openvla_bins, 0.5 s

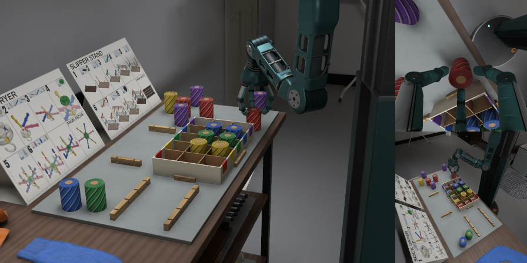R 192 -77 1831, 3 92 38, 8 38 -92, 56, tips 0 -36 152, 32 18 152, -31 18 153. Base. Camera 729, -2 -92 -39

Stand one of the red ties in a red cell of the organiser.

128 131 129 128 128 128 53 128 136 126 119 123 125 137 123 125 128 128 128
